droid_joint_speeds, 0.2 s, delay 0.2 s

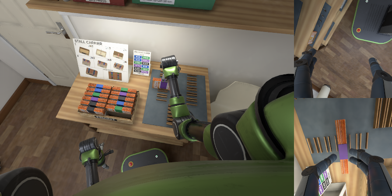R joints 5 13 95 -13 -70 -160, 603 -289 150, 0 0 -100, -91 41 0, 30, tips 0 -24 146, 12 23 146, -12 23 146. L joints 6 -30 110 0 -110 0, 224 236 -14, 17 2 -98, -98 -10 -17, 126, tips 0 75 145, 12 -74 147, -12 -74 147. Torso joints 718. Base. Head -15 62. Camera 94 -17 904, 45 -12 -88, -26 -97 0

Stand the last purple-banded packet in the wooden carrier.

[0.00, -0.03, -0.17, -0.02, 0.19, 0.05, 0.76, 0.000, 0.000, 0.000, 0.000, 0.000, 0.000, 0.000, 0.000, 0.000, 0.00, 0.00, 0.00, 0.00, 0.00, 0.00, 0.00, 0.000, 0.000, 0.000, 0.000, 0.000, 0.000, 0.000, 0.000, 0.000, 0.000, 0.000, 0.000, 0.00, 0.00, 0.00]
